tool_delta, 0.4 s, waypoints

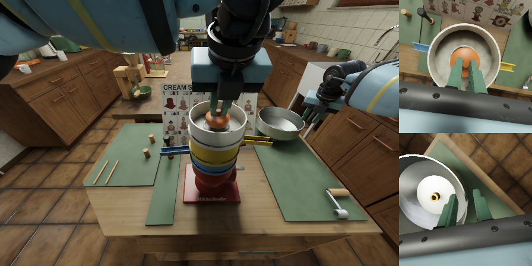R 480 341 475, 15 96 21, 83 -1 -56, 28. L 42 158 253, -1 94 33, 100 1 1, 13. Base. Head 0 42. Camera 1287, 0 67 74, 100 0 0

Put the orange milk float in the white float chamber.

R500500500 L499500507500500499496 B500500500
